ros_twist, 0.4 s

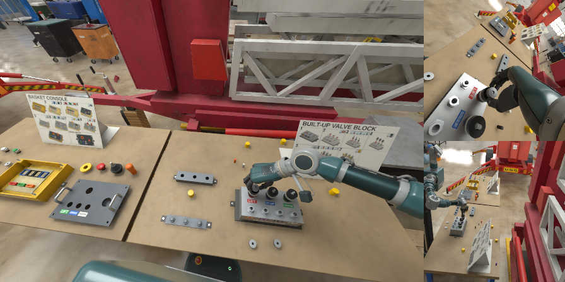R 389 -116 149, 1 0 -100, -7 100 0, 24, tips 14 27 124, 24 66 125, 6 65 126, -10 42 57, -22 42 51. Base. Camera 129 10 698, 64 13 -76, 19 -98 0

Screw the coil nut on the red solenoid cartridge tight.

twist: {linear: {x: -0.001, y: 0.000, z: 0.001}, angular: {x: -0.02, y: -0.02, z: 1.99}}
gripper: {position: 0.030}
thumb: {thumb_x: 0.002, thumb_y: -0.007, thumb_z: 0.000}
index: {index_x: 0.000, index_y: 0.006, index_z: 0.000}
middle: {middle_x: 0.000, middle_y: 0.007, middle_z: 0.001}
ring: {ring_x: 0.000, ring_y: 0.000, ring_z: 0.000}
little: {little_x: 0.000, little_y: 0.000, little_z: 0.000}
cmd_vel: {linear: {x: 0.000, y: 0.000}, angular: {z: 0.000}}
